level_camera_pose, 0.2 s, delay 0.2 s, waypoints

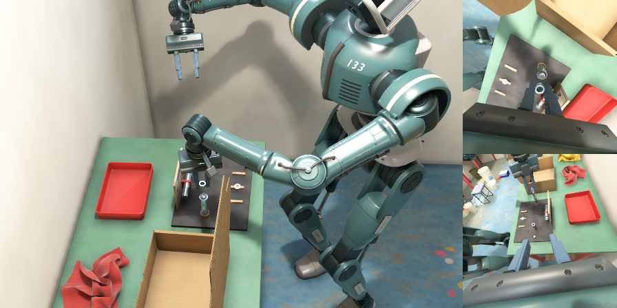R -158 1162 1429, 9 66 -75, -99 4 -9, 40. L -111 1271 1093, 0 100 1, -98 1 -19, 18. Base. Camera 1413, -2 73 69, 100 2 0
R461790607509566425401504491040 L472818523500600501402501481018 B500500500

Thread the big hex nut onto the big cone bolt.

R461790607509567426400503492040 L472819521500600500402500482000
